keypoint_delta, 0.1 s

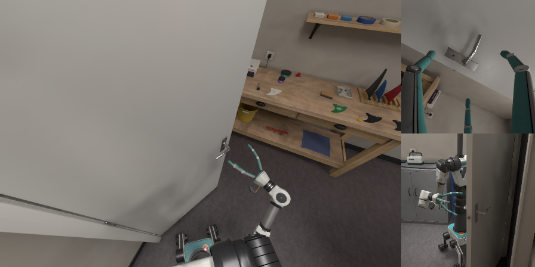R 224 790 422, -63 0 77, 0 -100 0, 175, tips 0 -96 200, 83 48 200, -84 48 200. Base. Head -12 52. Camera 1820, 0 79 61, 100 0 0

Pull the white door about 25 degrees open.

done
